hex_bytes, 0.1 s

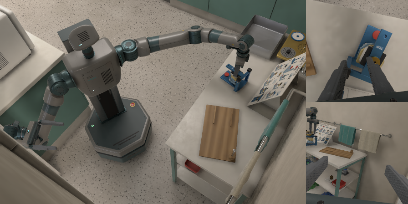R -607 1254 600, 99 8 -8, -8 -3 -100, 128. L 407 1389 1067, -3 100 1, 28 0 96, 43. Base. Camera 1551, -7 85 53, 100 8 0

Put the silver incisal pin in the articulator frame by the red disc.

7FD8057FF8008008000008777137ED829843643A94800800800
